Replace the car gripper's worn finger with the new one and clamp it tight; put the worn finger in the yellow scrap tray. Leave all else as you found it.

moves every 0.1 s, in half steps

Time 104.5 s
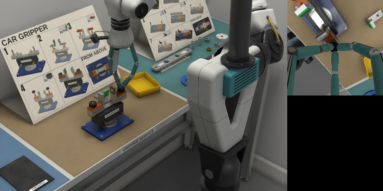C533 R485712586500600500536500593008t500489699i509505700m491505700e557591614

R500502496499524502500
hold
R501498498
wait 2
R500500496
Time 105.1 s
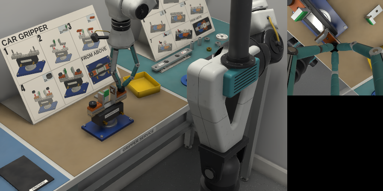C533 R485712585500600500542500591008t500489699i509505700m491505700e557590613

R501502492
R502506490
R501510492
R500512494
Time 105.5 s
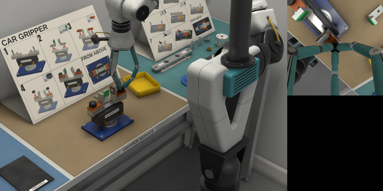C533 R485713585499600500542500591008t500489699i509505699m491505699e556590613

R501498498
Ri501500500
R499498497m499501500
Rm499501500
hold
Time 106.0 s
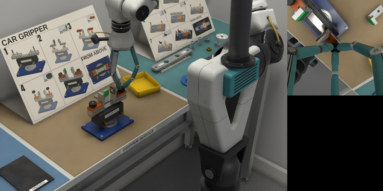C533 R485713585500600500542500591009t500489699i509505699m491506699e556590613

hold
R501506496
R501512496501490498500
R501512496501450498500
R500512496501402498500i500500501m500500501e495544558
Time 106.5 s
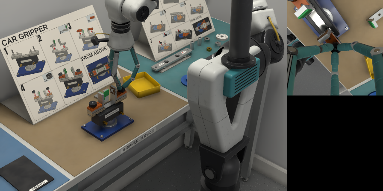C533 R485713584500600500528500596009t500489699i509507698m490505698e556591614

R501512498500366500500e500558575
R501512498500350500500t500503499i498497500m503499500e499564577
R501512498498346499500t500508497i493494497m509497497e498568574
R500512496499346497500t500512496i489492495m513494495e496570569
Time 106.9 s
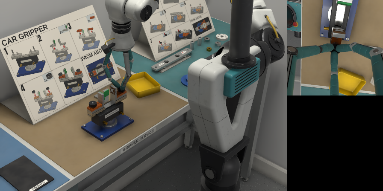C533 R485713584499600500456499590006t500490699i507505698m491503698e556600626

R501510498499346497500t500511496m512495496e496568562
R500508500500346500500e496568556
R497508501500344500500i494497498e498562551
R496508499500344500500e496562545
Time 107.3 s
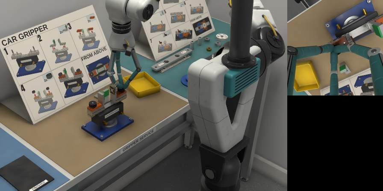C533 R485714584500600500402500522000t500491698i503501696m493501697e555610635

R496508499500344500500e495560541
R494508498500346500500e495558537
R494508498500346500500e496554533
R495508496500346500500t500508498i496498498m508498498e493556529
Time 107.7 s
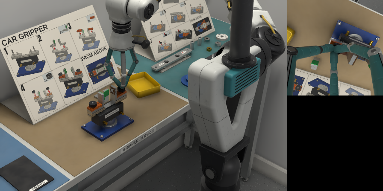C533 R485713585500600500429501429000t500491698i503501696m494501697e554619640

R496508494498346499500e495558530
R496508494498344499500m507499498e494558528
R496508492498344499500t500508498i496499499e495552524
R497508490498344499500t500507498i497500499m506500498e496550522
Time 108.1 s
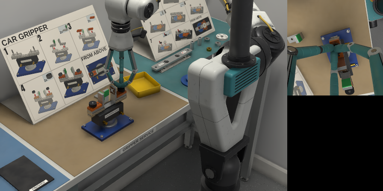C533 R485713585500600501511501401000t500491698i504501697m495501697e552627644

R499508491498346499500m505500499e499548521
R501508492498346499500t500506498i498500499m504500499e499552521
R502508490498344499500e499548519
R504508491498344499500i497499499m504499499e500546517
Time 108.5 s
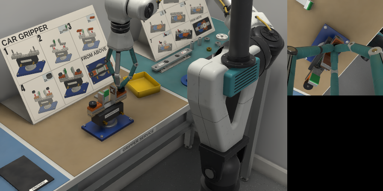C533 R484713585500600500585500447000t500491698i505502697m495501697e551634646

R503508493498344499500t500508498i494498498m507498498e496548516
R505508493500346500500t500511497i491496497m509496497e500548517
R504508495501346498500e497548514
R506508496501352498500t500509497i492496497m508496497e500542513
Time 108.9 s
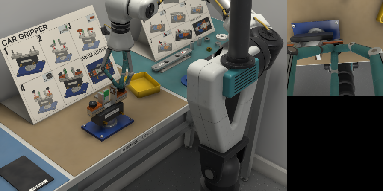C533 R484713585499600500595501532000t500492698i504502697m495501697e550640648

R506508496501394498500t500508498i494497498m507498498
R505508498501442498500t500506499i496499499m505499499
R505508498t500505499i498499500m503500500
Rt500503499i499500500m502501500
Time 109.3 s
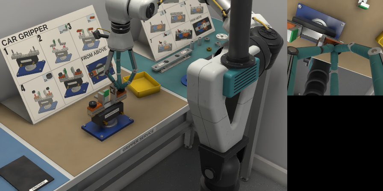C533 R484713584499600500578501563000t500492698i504502697m495501697e549643649

Rt500502500i501501501m500502501
Rt500501500i502502501m499503501
R505502498t500500501i503503501m498503501
R505492498i504503501m497503501
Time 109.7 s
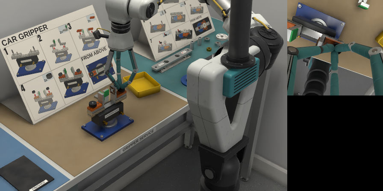C533 R484713584499600500577500563003t500491699i506503698m494503697e550643649

R504488500499526497500
R503488497499574497500t500498500i502501502m497502502e506478496
R501492498500618500500e510468495
R500496496500644500500m499501501e509464493
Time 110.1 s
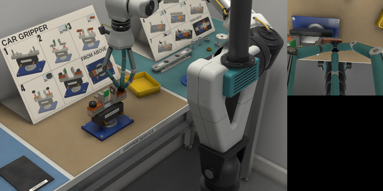C533 R485712585500600500597500525009t500489699i509505700m490505700e550640648

R500498496500650500500
R500498496500654500500e511458489
R499498497500654500500
R499498497501654498500
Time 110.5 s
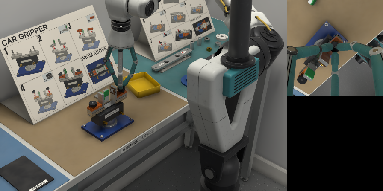C533 R485712585500600500586500449009t500489699i509505700m490505700e552633646

R499498497500652500500e509460486
R499498497500652500500
R501498498500654500500e513454483
R501498496500654500500
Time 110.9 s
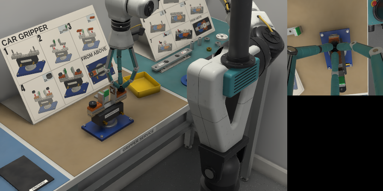C533 R485712584500600500514500401009t500489699i509505700m490505700e553626644

R501498498500654500500e512452479
R501498496500652500500
R501498496500652500500e511448472
R500498496500652500500
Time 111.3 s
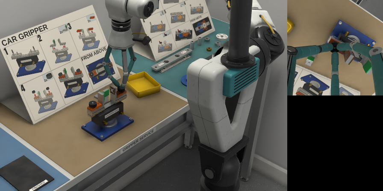C533 R485712584500600500424500435009t500489699i509505700m490505700e554618640

R499498497500654500500e508448467
R499498497500654500500
R501498498500654500500e508446460
R501498498500652500500
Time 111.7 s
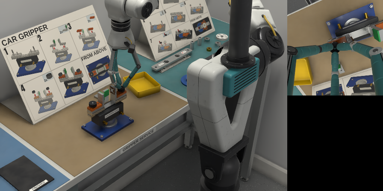C533 R485712584500600500402500519009t500489699i509505700m490505700e555609633

R499498497500652500500e508440450
R499498497500652500500
R499498497500654500500e505438436
R501498496500654500500
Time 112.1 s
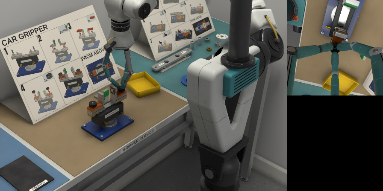C533 R485712584500600500454500589009t500489699i509505700m490505700e556598624

R501498498502654501500e502438422
R501498498502652501500
R499502497502626501500e495452423
R500514496500578500500
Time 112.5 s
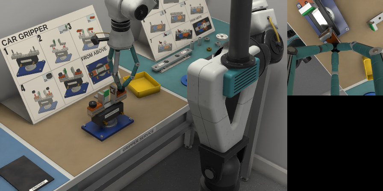C533 R485712584500600500527500596009t500489699i509505700m490505700e556588610

R501518498500508500500
R501514498500434500500e496528544
R501512498500382500500e500550575
R501512498500354500500i501500501e499562587
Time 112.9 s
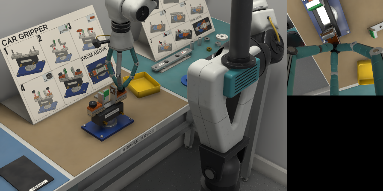C533 R485713584500600500500500600009t500489699i508505699m490504699e556590613

R501512498500346500500i502500501m501502501e499568587
R501512498500344500500e497570582
R500512496501344498500e495570575
R500512496499344497500t500501500i503501502m502504502e494570568
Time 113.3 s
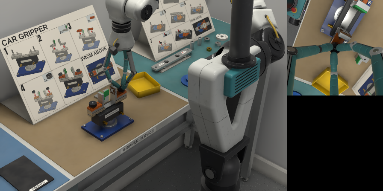C533 R485713585499600501422499563008t500489699i508505698m490503698e556600626

R500512496499344497500m502505502e494570562
R500512496499344497500e496568556
R500512496500344500500i504501502m502506502e496568552
R500512496500344500500e495566547
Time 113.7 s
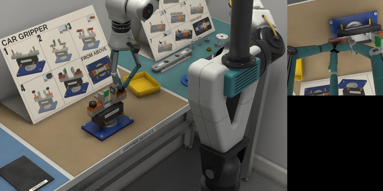C533 R485713585499600500402499478008t500489700i508504699m490503699e555610635

R500512496499344497500t500501500i504502502m502507502e493564542
R500512496499344497500i504503503e492562538
R500512496501344498500i505503503m502508503e494560534
R500512496500344500500t500502500m502509503e495556530
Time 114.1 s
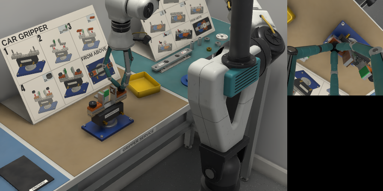C533 R485713585499600500456500410008t500488700i509504699m492503699e554619640

R500512494500342500500i504504503e494556528
R502512494501342498500m500509502e496556528
R502514494501342498500t500502499m499510502e495556526
R502514494501344498500i503505503e493556523
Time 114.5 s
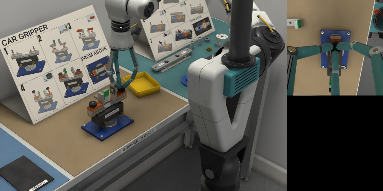C533 R484713585499600500543500410008t500489700i510505699m493505699e552627644

R502514494501344498500t500502499m498509502e496552522
R503514497501344498500m497509502e495552519
R503514497500344500500i503504502m496508502e497550518
R503514497500344500500t500499500i503504502m496507502e497552518
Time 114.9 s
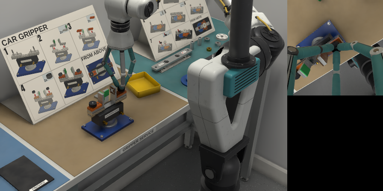C533 R484713584500600500597500477008t500490699i510506699m493507699e551634646

R503514497500344500500m495506502e497554518
R503514497500344500500e499548515
R503514499500370500500m494505502
R503514499501418498500
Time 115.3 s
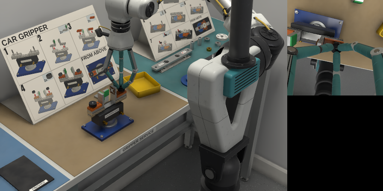C533 R484713584499600500583500556009t500489699i509507699m492508699e550640648

Ri503501503m494504503
R503512499i504501503m494503503
hold
R503514499498498499500i505500503m494502503
